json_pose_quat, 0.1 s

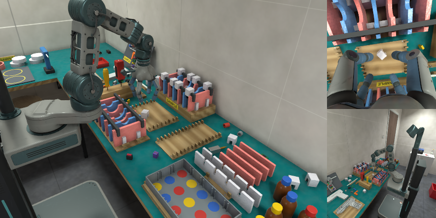R 503 -17 135, 0 0 -100, 81 59 -1, 70, tips 0 -42 157, 49 0 158, 0 47 158, -48 0 158. Base. Camera -9 -923 699, 48 70 -53, 83 -56 1
{"arm": {"position": [0.503, -0.017, 0.135], "rotation": [0.001, -0.454, -0.891, 0.003], "gripper": 0.070, "thumb": [0.000, -0.042, 0.157], "index": [0.049, 0.000, 0.158], "middle": [0.000, 0.047, 0.158], "ring": [-0.048, 0.000, 0.158]}, "base": [0.000, 0.000, 0.000]}

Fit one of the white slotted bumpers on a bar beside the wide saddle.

{"arm": {"position": [0.502, -0.017, 0.092], "rotation": [-0.001, -0.455, -0.891, 0.001], "gripper": 0.051, "thumb": [0.000, -0.032, 0.157], "index": [0.036, 0.000, 0.158], "middle": [0.000, 0.035, 0.158], "ring": [-0.036, 0.000, 0.158]}, "base": [0.000, 0.000, 0.001]}
